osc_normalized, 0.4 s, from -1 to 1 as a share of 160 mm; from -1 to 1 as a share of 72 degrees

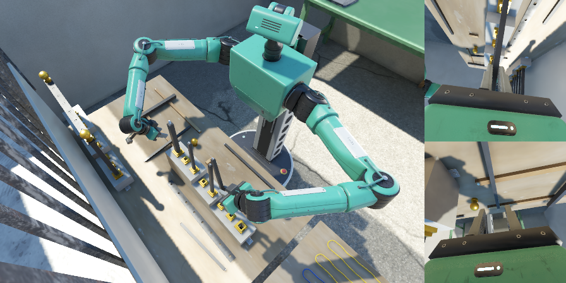R 557 -198 132, -57 -1 -82, 0 -100 0, 40. L 567 264 259, -1 -71 -71, 100 -1 0, 12. Base. Camera 805 517 1121, -34 -43 -84, -76 65 -3

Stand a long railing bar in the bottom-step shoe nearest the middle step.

[0.000, -0.002, 0.000, 0.000, 0.000, 0.000, 0.28, 0.000, -0.013, 0.004, -0.126, -0.003, -0.001, 1.00, 0.000, 0.000, 0.000]
